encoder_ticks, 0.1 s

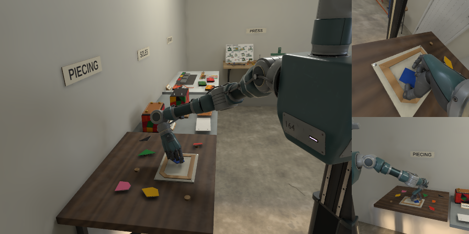R joints -2 63 -3 57 93 -100 -124, 269 -537 834, -17 -3 -98, -12 99 -1, 33, tips 15 14 108, 15 80 110, 7 43 74, -10 40 66, -22 39 59. Torso joints 794. Base. Camera 502 441 1446, -21 -91 -36, -97 24 -4
2025,2762,2010,2702,3103,908,638,33,15,14,108,15,80,110,7,43,74,-10,40,66,-22,39,59,794,0,0,2048

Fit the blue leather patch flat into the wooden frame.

2039,2753,2000,2684,3092,911,628,33,15,14,109,15,80,110,7,43,74,-10,40,66,-22,39,60,794,0,0,2048
